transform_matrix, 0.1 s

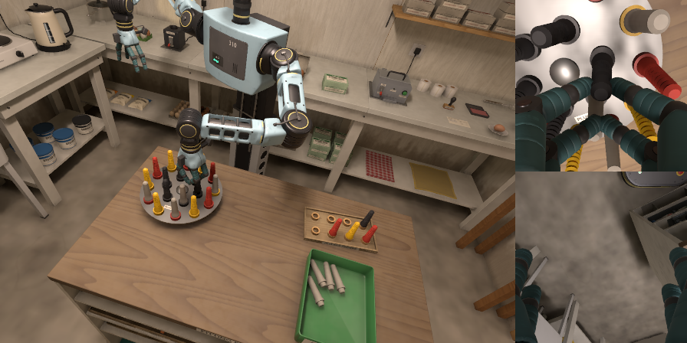R 310 -359 267, 0 0 -100, 0 100 0, 112, tips 19 -66 131, 19 66 131, -19 66 131, -19 -66 131. L 484 223 136, 0 0 -100, -7 100 0, 10, tips 19 13 129, 19 -13 130, -19 -5 127, -19 5 127. Base. Camera 892 738 829, -60 -39 -70, -64 76 13
right matrix: -1.000 0.000 -0.002 0.310 0.000 1.000 0.002 -0.359 0.002 0.002 -1.000 0.267; gripper: 0.112; thumb: 0.019 -0.066 0.131; index: 0.019 0.066 0.131; middle: -0.019 0.066 0.131; ring: -0.019 -0.066 0.131
left matrix: -0.998 -0.065 -0.003 0.484 -0.065 0.998 0.003 0.223 0.003 0.003 -1.000 0.136; gripper: 0.010; thumb: 0.019 0.013 0.129; index: 0.019 -0.013 0.130; middle: -0.019 -0.005 0.127; ring: -0.019 0.005 0.127
base: 0.000 0.000 0.000

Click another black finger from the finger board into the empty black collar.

right matrix: -1.000 0.000 -0.002 0.310 0.000 1.000 0.000 -0.359 0.002 0.000 -1.000 0.267
left matrix: -0.998 -0.065 -0.003 0.485 -0.065 0.998 0.003 0.223 0.003 0.003 -1.000 0.125; gripper: 0.000; thumb: 0.019 -0.011 0.116; index: 0.019 0.024 0.104; middle: -0.019 0.024 0.106; ring: -0.019 -0.023 0.107
